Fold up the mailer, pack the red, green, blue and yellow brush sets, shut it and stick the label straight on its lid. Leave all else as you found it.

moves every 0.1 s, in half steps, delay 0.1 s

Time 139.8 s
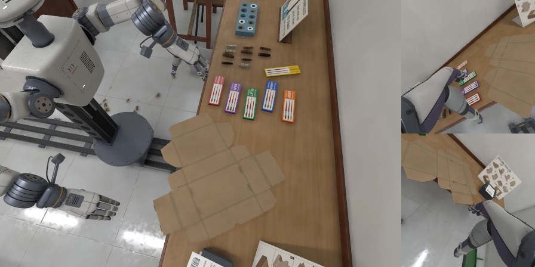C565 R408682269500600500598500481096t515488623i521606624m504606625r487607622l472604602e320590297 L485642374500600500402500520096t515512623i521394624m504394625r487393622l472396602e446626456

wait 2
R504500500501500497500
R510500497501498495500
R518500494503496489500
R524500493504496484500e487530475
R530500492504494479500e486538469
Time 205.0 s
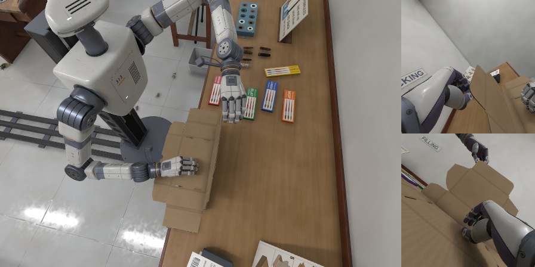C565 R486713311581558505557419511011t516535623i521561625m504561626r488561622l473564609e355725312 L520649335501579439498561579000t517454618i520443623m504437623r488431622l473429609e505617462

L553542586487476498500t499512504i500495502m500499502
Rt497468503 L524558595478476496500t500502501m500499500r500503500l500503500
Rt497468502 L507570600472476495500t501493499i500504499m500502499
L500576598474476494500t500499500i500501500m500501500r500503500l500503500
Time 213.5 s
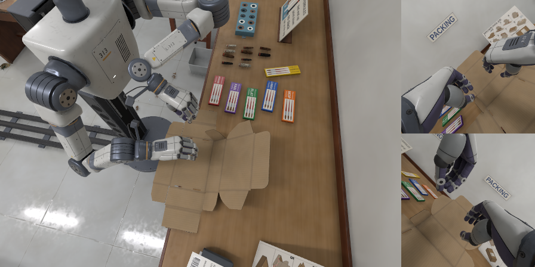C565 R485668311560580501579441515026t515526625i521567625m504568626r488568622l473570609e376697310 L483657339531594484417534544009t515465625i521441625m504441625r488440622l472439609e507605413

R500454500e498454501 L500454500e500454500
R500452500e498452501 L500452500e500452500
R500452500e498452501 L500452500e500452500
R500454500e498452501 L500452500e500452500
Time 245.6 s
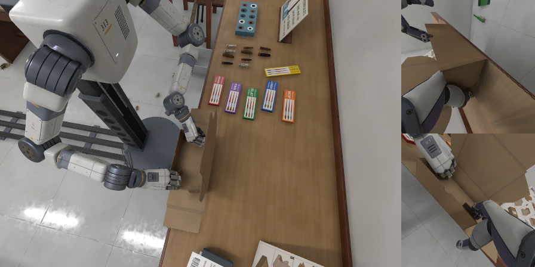C565 R459706295510599501599490511074t515503625i521594625m504590625r487591622l472593608e353663317 L500712343580561500515480597000t516456622i519443625m504445624r488448621l473447609e483661444

R505476497501502497500
R510452489501500495500t500496500i500502500m500504500r500504500l500503499
R515432486500498493500i500501500
R510434482501500490500t500495500i500503500m500504500r500504499l499506498
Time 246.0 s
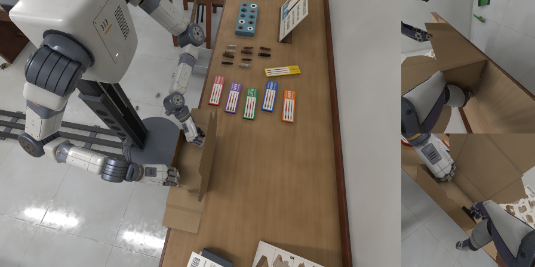C565 R458701297511599501599489507079t515501625i522597625m504593625r487594622l473593608e352663319 L500712343580561500515480597000t515456622i519443625m504445624r488448621l473447609e483661444

R487458461502502483500t500497500i500501500
R458486437502504476500t500495500i500502500m500505500r500505500l500505498e451464520 Lt503475487i500522489l500499500
R437506421502506471500t500497500e444458535
R434516416502508468500t500496499i500504500m500505500r500505500l500504498e456470540
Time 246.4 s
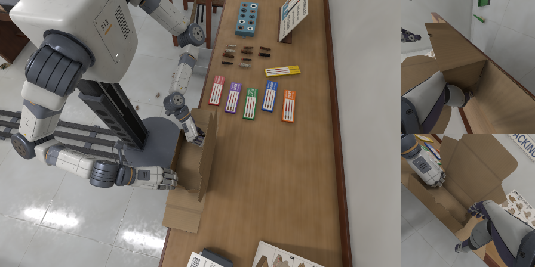C565 R456692290521598501598479506088t515495625i521599625m504598625r487599621l472598606e348658317 L500712343580561500515481597000t516456622i520443625m504445624r488448621l473447609e483661444

R436536415502506468500i499502500e480492542
R441558419501504469500t500496499i499503500m500504500r500504500l500503499
R447578427499502470500r500502500
R451590433500502472500t500497499i500503499m500503500r500503500l500503498
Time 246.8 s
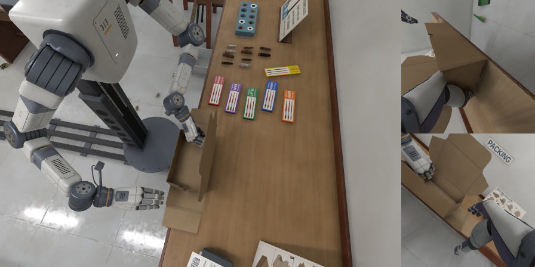C565 R444698274541591502591459502096t515491624i521603625m504603625r487604622l472602604e344656325 L500712343580560500515481597000t516457622i521444625m504445624r488448621l473446609e483661444

R456594438501500474500
R458590441500500477500
R471562459498500485500
hold
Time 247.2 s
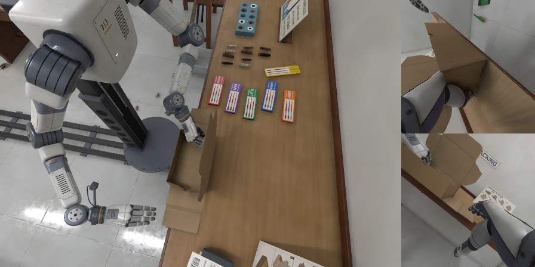C565 R436715262557582502582443501096t515488623i521606624m504606625r487607622l473602603e354666326 L500712343580560500515481597000t516457622i521444625m504445624r488448621l473446609e483661444

R498506497
hold
hold
hold
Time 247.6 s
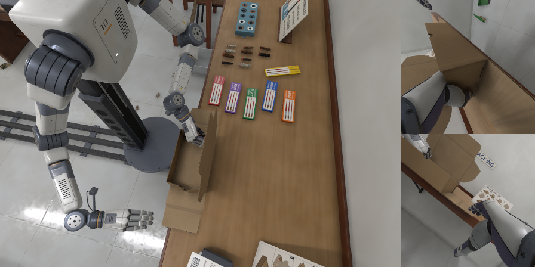C565 R434718260559581501581441502096t515488623i521606624m504606625r487607622l473602603e356667325 L500712343580560500515481597000t516457622i521444625m504445624r488448621l473446609e483661444

Lm500501500l500501500
hold
Rl499502499
hold
R503512498501500497500
R508544493501500495500 L501508502
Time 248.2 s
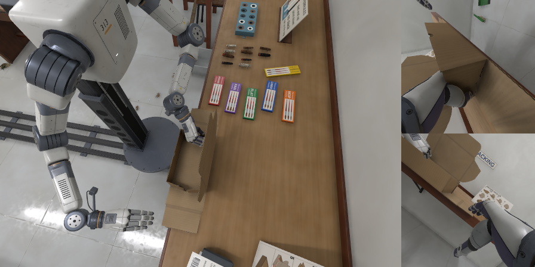C565 R434718260559581501581441502096t515488623i521606624m504606625r487607622l472604603e356667325 L500712343580560500515481597000t516457622i521444625m504445625r488448621l473447609e483661444

R514572489501500490500 L503508501501500502500
R521584488499500491500 L503506501
R533576485500500493500 L503504501501500502500
R554552482 L503504501501500502500
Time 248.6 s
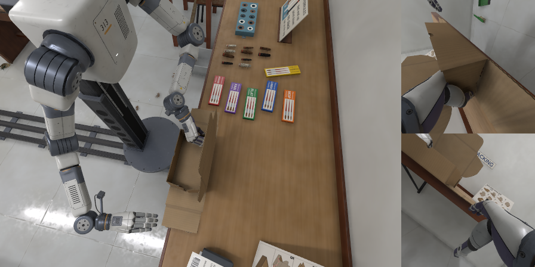C565 R437731258564577501577436502096t515488623i521606624m504606625r487607622l472604602e365672322 L500712343580561500515481597000t516457622i521444625m504445625r488448621l473447609e483661444

R563530481 L504504500
R545512490 L503504501501500502500
R516504495498500501500
hold
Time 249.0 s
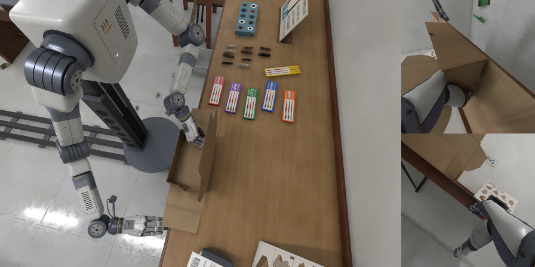C565 R447736255564577502577436501096t515488623i521606624m504606625r487607622l472604602e375675316 L500712343579561500515481597000t517457622i522444625m504445625r488448621l473447609e483661444

hold
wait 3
R498500501
hold
hold
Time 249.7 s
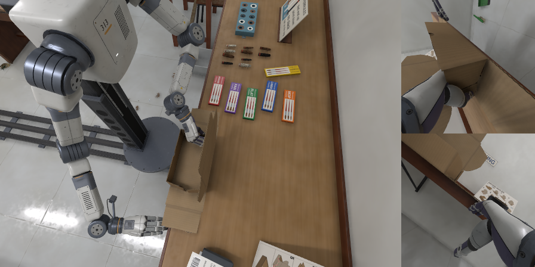C565 R446736255564577501577436502096t515488623i521606624m504606625r487607622l472604602e375675317 L500712343579561500515480597000t517457622i522444625m504445625r488448621l473447609e483661444

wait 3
Lt501475487i498522488l500499500
hold
hold
R500462493501496502500e474488495 L502502499
R500424488500490504500 L503502501500500504500
R503406485500480507500 L504500500
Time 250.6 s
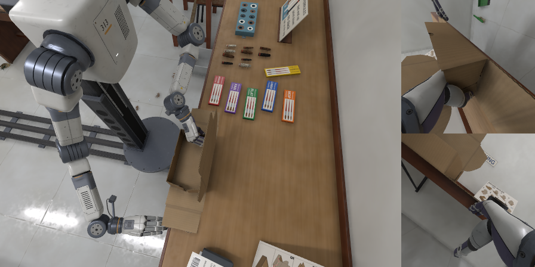C565 R446735255564577502577436502096t515488623i521606624m504606625r487607622l472604602e374674316 L500712343579561500515480597000t516457622i521444625m504445625r488448621l473446609e483661444

R506416487500470507500i500499500
R512424488500464507500 L503502498501500502500
R515430494498464508500t500502501i500498501m500499500r500498500l500499501 L503500498502500503500
R520434502498464508500r501498500 L502500499500500504500
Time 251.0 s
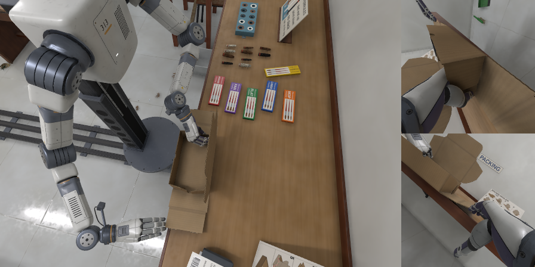C565 R447718253559580512578440516096t515488623i521605624m504605625r487607622l472604602e367668308 L500712343578562500515480597000t516457622i521444625m504445625r488448621l473446609e484660444

R526438508496464509500t500503501i500497501m500497500r501497500l500498501 L503500501500500504500
R530440512496462509500e507466438
R529446513497466506500e509468441 L502500499500500504500i499523489r500502499l500501500
R519464509499476505500r502501499e509478460
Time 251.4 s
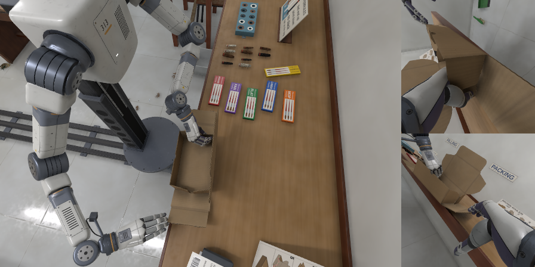C565 R451705254550584523576445536096t515491624i521602625m504602625r487602622l472602604e367662297 L501711343577564501515480597000t516457622i521444625m504445625r488448621l473446609e484660444

R509484504m500501500e506490483
Rr502502499
Rm500502500
Rr501502500 L497504499500502500500
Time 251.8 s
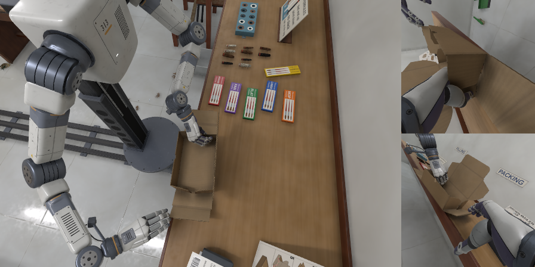C565 R453701256545585528573447544096t515491624i521602625m504601625r487602621l472602604e368659291 L501711343576565501515480597000t516456622i520443625m504445625r488449620l473447609e485660444

Rr501502500
Rr501502500
R493500504501494497500
R480500509505484492500m499501499 L497502499500506500500
R467502515506482490500 L498502501500510500500
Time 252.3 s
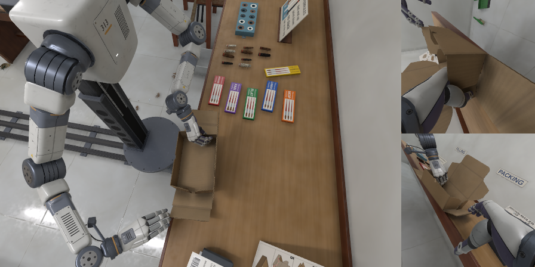C565 R453701256545585528572447544096t515491624i521602625m504603626r487603622l472602604e368659291 L501711343576564501515480597000t516456622i520443625m504445625r488449620l473447609e485660444

R463504520507488491500m500499500 L498504501501512502500
R460504523505494492500 L500504500501510502500
R460506523504498495500 L500502500498510501500
R462506522502500496500 L500502500498510501500
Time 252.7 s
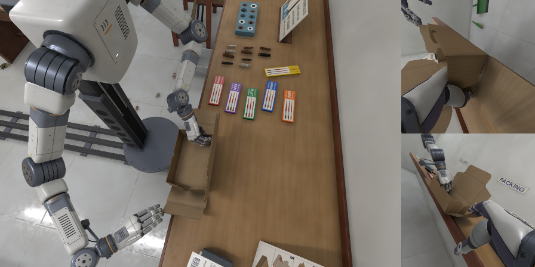C565 R446701259548580535565440548096t515491624i521602625m504602625r488603622l472602604e367659293 L501711343576565497522480596000t516456622i520443625m504445625r488449620l473447609e486658446

R464508521502502496500 L500502500500510500500
R464508521502502496500 L500502500500510500500
R463512520502504496500 L498502501500512500500t501476488i500524488r500500501l500499500
R463512520502504496500 L498502501500512500500
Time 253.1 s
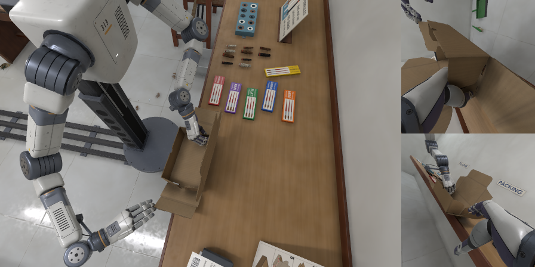C565 R439702264550578536564438546096t515491624i521602625m504602625r488603622l472602604e362660299 L501711343576564492527480594000t516456622i520443625m504445625r488449620l473447609e488657448

R462512522502506496500r500501500e473498530 L500502500501510502500
R468522512 L500502500501508502500r500502499
R475540496502504499500
R481558483503502498500
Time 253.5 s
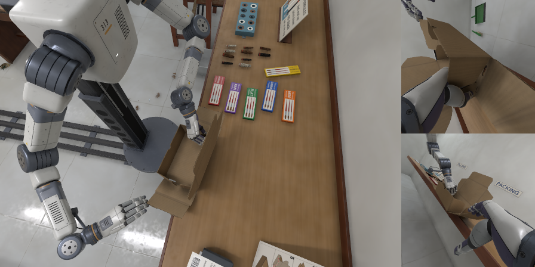C565 R432705267553577535564436543096t515491624i521602625m504602625r488603622l472602604e357660304 L501711343575565487534480592000t516456622i520443625m504445625r488449621l473446609e489655449

R485564479503502498500
R489566481r500500499
R493568488499502498500
R496570493499500498500 Lr500501500l500501500
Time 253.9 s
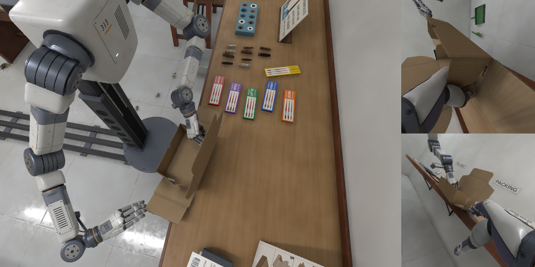C565 R428716264555575536563434541096t515491624i521602625m504602625r488603622l472602604e363663301 L501711343575565486534480592000t516457622i520443625m504445625r488449621l473446609e490655449

R498570497501500497500r499500500
R502568499
R502568503 Lr500499500
R502554503r500500501
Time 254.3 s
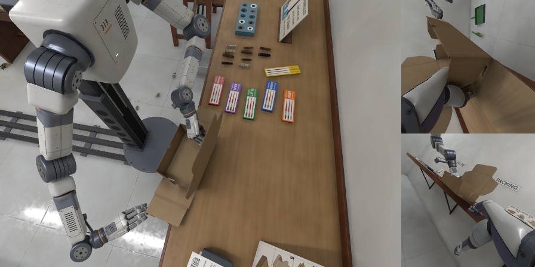C565 R428729263557574536562432540096t515491624i521602625m504602625r487603621l472602604e373665296 L501711343575565486534480592000t516457622i520443625m504445625r487449621l473447609e490655449

R501530502
Lr501503499l500499500
hold
hold
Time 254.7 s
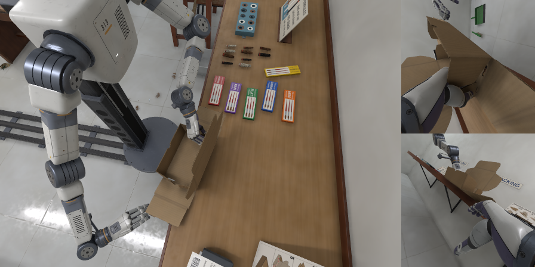C565 R428736264557574536562432540096t515491624i521602625m504602625r487603622l472602604e381666293 L501711343575565486534480592000t516456622i520443625m504445625r488449621l473447609e490655449

R495480503499506505500i500501500m500501500
R490456506496512509500
R483438510494516513500e388488570 Lr500501500l500501500
R484432512494518513500t500499500m500501500r500501500l500501500e399478564
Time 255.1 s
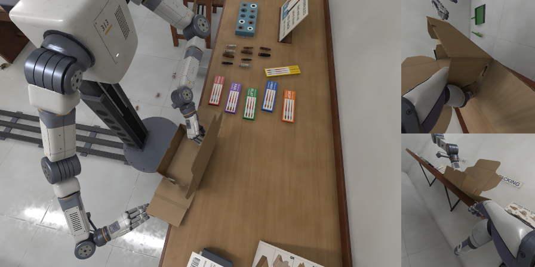C565 R427733264555576534566435539096t515491624i521603625m504603625r487603622l472602604e373666298 L501711343575565486534480592000t516457622i520443625m504445625r488449621l473446609e490655449

R487422517493522516500
R491408524492526518500t500499500i500501500m500502500r500502500l500501499 Lr500500499
R503400540490526522500t500499500
R518400559489524525500t500498499i500502499m500502500
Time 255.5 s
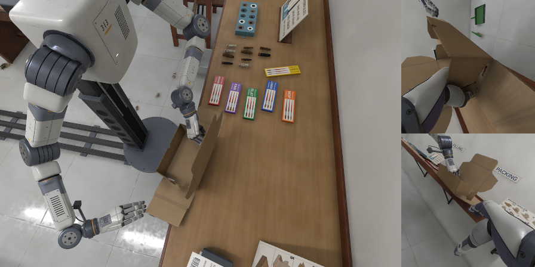C565 R424719267550584522577445532096t515490624i521603625m504604625r487604622l472602604e353661312 L501711343575565486534480592000t516457622i520443625m504445625r488449621l473447609e490655449

R535404575490522527500
R545410580493520527500m500501500r500501500l499504498e451462563
R553420585495520526500e469474551
R560430586495520526500e482482532
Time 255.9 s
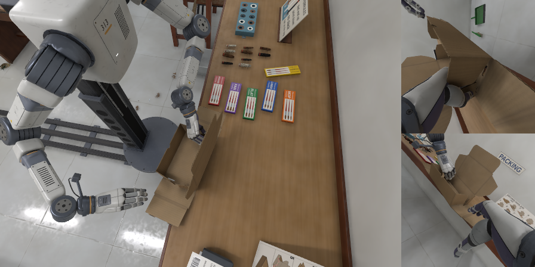C565 R429701279536593510590463522096t515488623i521601626m504606625r487606622l472601604e339651326 L501711343575565486534480592000t516457622i520443625m504445625r488448621l473447609e490655449

R570450587497520523500e495496512
R582470584498520520500e522528506
R590492582498520517500e546554499
R594504577499518514500e562566491
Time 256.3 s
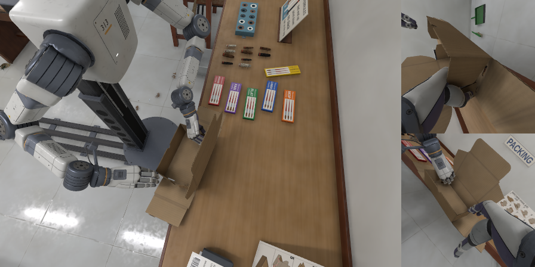C565 R441691295521598503597479510096t515488623i521601626m504606625r487606622l472604602e338651330 L501711343575565486534480592000t516457622i520443625m504445625r488448621l473447609e490655449

R592516573499518514500e569564483
R588528571500520512500e572560481
R563556551499518505500e542534496
R534590531498516497500e508508509
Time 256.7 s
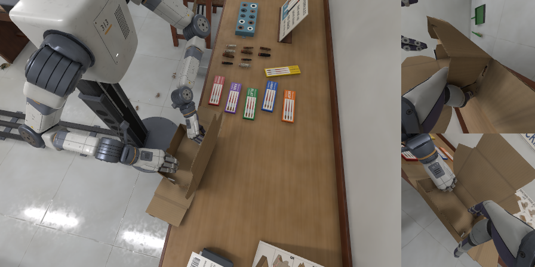C565 R458694310512599500599488498096t515488623i521601626m504606625r487606622l472604602e351664328 L501711343575565486534480592000t516456622i520443625m504445625r488448621l473447609e490655449

R510606513499510494500e485488502
R500604504500506496500e486488492
R497578499e495494491
R499556498
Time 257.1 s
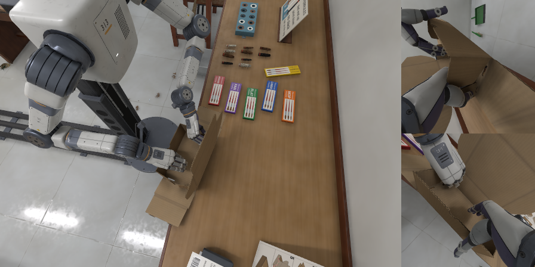C565 R463711314513599499599487491096t515488623i521601626m504606625r487606622l472604602e352664328 L501711343575565486534480592000t516456622i520443625m504445625r488448621l473447609e490655449

R501526495500492507500t500501501 Li500523488r500502499l500499500
R503508489498482517500t500502501i501503499m500499500r500499500l500499500
R504502484500474528500i501504499
R506500483500472532500t500502500m501498501r500498500l500499501
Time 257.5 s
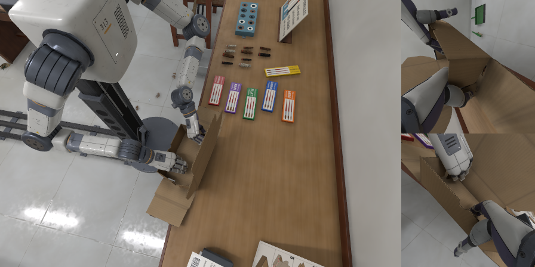C565 R463716314512599498599488495096t515489623i520601626m503605624r487606622l472604603e353664323 L501711343575565486534480592000t516457622i520444625m504445625r488449620l473446609e490655449

R504498484501472534500l501498501
R504500486500472532500t500501500 L499502498500500500500
R500504488501480525500i500499500m501500502l500501500 L499506498496500489500
R498508492501488518500 L499510498491500477500
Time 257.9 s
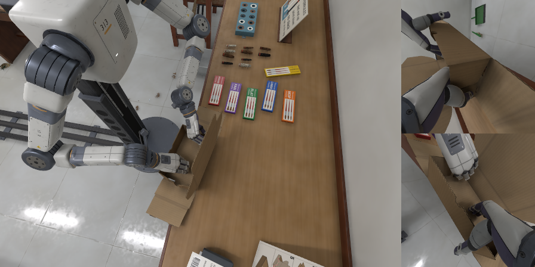C565 R464714311496600498599505513096t515491623i521605624m504603624r487604622l473601604e361663306 L501711343575565486534480592000t516457622i520444625m504445625r488449620l473446609e489655449

L498510501491500477500
Rm500500502
Rt500499500
hold
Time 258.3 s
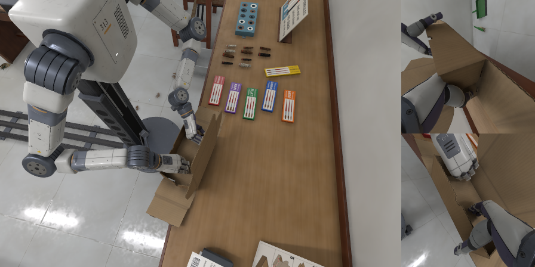C565 R464713310492600498598509518096t515491624i521604625m504604625r487604622l472603603e363663301 L500711343581556483532481593000t516457622i520444625m504445625r488449620l473446609e486659450

hold
Rt499501500m501499502
Lm500502499r500501500l500501500
R497504499500504504500t499499499i500502499m501502502r500503500l500501499
R493478500502512496500i500502500
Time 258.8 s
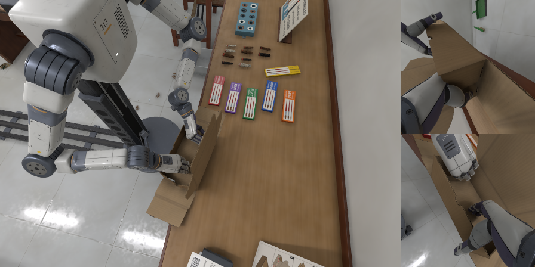C565 R464713310492600498598508518096t515490623i521604625m504604625r487604622l472603603e363663301 L500711343581556484532481593000t516457622i520444625m504445625r487449621l473446609e486659450

R486448499503518489500
R475416496503518482500t500499500m500501499l500499501
R460406487502510480500e428452519
R445420465503500477500l500500501
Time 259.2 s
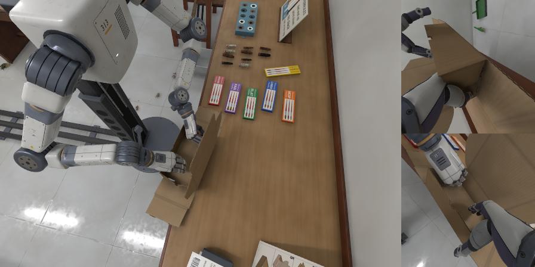C565 R461702310501600500600499507096t515488623i521606624m505606626r487607622l472604602e356660306 L500712343581556483532481593000t516457622i520444625m504445624r487449621l473447609e486659450

R435444441505492476500i500499500m499499499r500499500e405394496
R427470420505486476500e412396505
R426488406505484476500t500501501r500498500e435426527
R427498399502484476500m500499500e461474551
